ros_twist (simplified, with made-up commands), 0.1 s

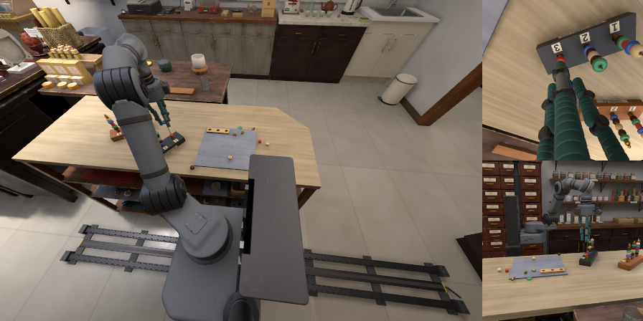R 361 -460 156, 2 -3 -100, 17 98 -3, 29. Camera -52 96 661, 6 -59 -81, -100 -10 0

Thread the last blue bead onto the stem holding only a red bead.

twist: {linear: {x: -0.001, y: 0.008, z: -0.143}, angular: {x: -0.06, y: -0.01, z: 0.00}}
gripper: {position: 0.020}
